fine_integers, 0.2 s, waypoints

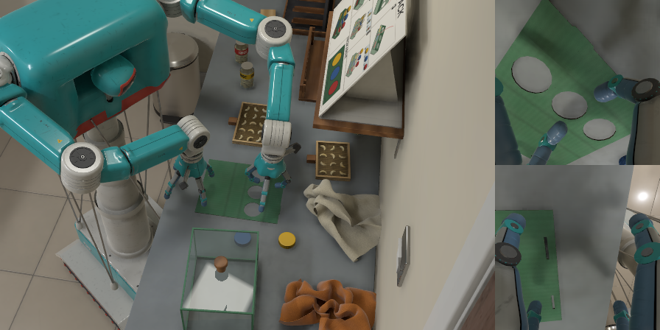R 379 40 48, -8 -6 -99, -99 13 7, 126, tips 0 -73 123, 72 0 123, 0 72 123, -72 0 123. L 514 204 34, -8 -6 -100, 79 61 -10, 41, tips 0 30 113, 96 0 109, 0 -24 110, -96 0 109. Base. Camera 1281 -581 1419, -47 44 -76, 68 73 0
37875,3952,4848,20108,-22792,-110,12610,0,-7257,12321,7241,0,12326,0,7240,12327,-7239,0,12327,51358,20385,3424,-13646,-27712,1341,4122,0,3032,11337,9553,0,10887,0,-2431,10995,-9553,0,10886,0,0,0

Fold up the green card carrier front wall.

37832,4003,4309,20109,-22796,-110,12610,0,-7253,12323,7235,0,12329,0,7235,12329,-7235,0,12329,51349,20391,3450,-13644,-27717,1339,4095,0,2752,11077,9714,0,10851,0,-2639,11088,-9716,0,10850,28,0,0
